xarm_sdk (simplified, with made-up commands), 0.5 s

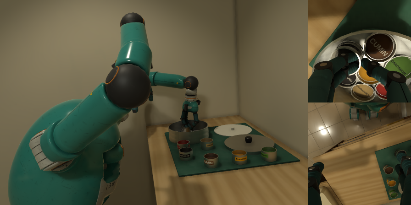R 299 -55 312, 0 0 -100, 0 100 0, 126, tips 0 -75 146, 12 74 147, -12 74 147. L 383 475 50, -11 7 -99, 84 -53 -13, 2, tips 0 10 145, 12 -9 146, -12 -9 146. Base. Camera 531 -819 476, -24 95 -21, 97 22 -10
right.set_servo_cartesian([298.8, -54.5, 311.9, 180.0, 0.0, 180.0])
right.set_gripper_position(850)
right.move_thumb(0.0, -74.9, 145.6)
right.move_index(11.5, 73.6, 146.7)
right.move_middle(-11.5, 73.6, 146.7)
left.set_servo_cartesian([382.6, 475.5, 50.3, -172.5, -0.1, 57.5])
left.set_gripper_position(12)
left.move_thumb(0.0, 9.9, 145.0)
left.move_index(11.5, -9.0, 146.0)
left.move_middle(-11.5, -9.0, 146.1)
base.move(0.0, 0.0, 0.0)

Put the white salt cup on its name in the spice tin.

right.set_servo_cartesian([299.1, -54.2, 311.8, 180.0, 0.0, 180.0])
left.set_servo_cartesian([383.0, 475.0, 68.0, -172.5, -0.1, 57.8])
left.set_gripper_position(83)
left.move_thumb(0.0, 15.4, 144.5)
left.move_index(11.5, -14.8, 145.8)
left.move_middle(-11.5, -15.1, 145.9)
base.move(0.0, -0.1, 0.0)
